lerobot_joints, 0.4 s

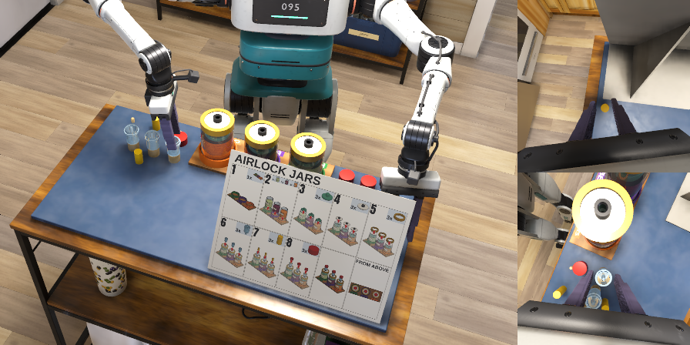R joints 122 62 -124 109 -73 76 133, 430 -294 99, 1 12 -99, 100 -4 0, 50. L joints 93 27 -96 47 89 -70 18, 712 282 91, 34 -1 -94, -4 -100 0, 37. Torso joints 378. Base. Camera 1689 -67 1318, -69 0 -73, -4 100 4
{"right_j1.pos": 121.8, "right_j2.pos": 61.8, "right_j3.pos": -124.0, "right_j4.pos": 108.6, "right_j5.pos": -72.9, "right_j6.pos": 75.7, "right_j7.pos": 132.5, "right_grip.pos": 39, "left_j1.pos": 93.1, "left_j2.pos": 27.3, "left_j3.pos": -95.8, "left_j4.pos": 46.7, "left_j5.pos": 89.0, "left_j6.pos": -69.6, "left_j7.pos": 17.8, "left_grip.pos": 29, "t1.pos": 377.5, "forward.pos": 0.0, "left.pos": 0.0, "turn_left.pos": 0.0}

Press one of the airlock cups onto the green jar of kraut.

{"right_j1.pos": 121.7, "right_j2.pos": 62.0, "right_j3.pos": -123.9, "right_j4.pos": 108.3, "right_j5.pos": -72.6, "right_j6.pos": 75.7, "right_j7.pos": 132.1, "right_grip.pos": 16, "left_j1.pos": 93.1, "left_j2.pos": 27.3, "left_j3.pos": -95.8, "left_j4.pos": 46.7, "left_j5.pos": 89.0, "left_j6.pos": -69.6, "left_j7.pos": 17.8, "left_grip.pos": 29, "t1.pos": 377.5, "forward.pos": 0.0, "left.pos": 0.0, "turn_left.pos": 0.0}
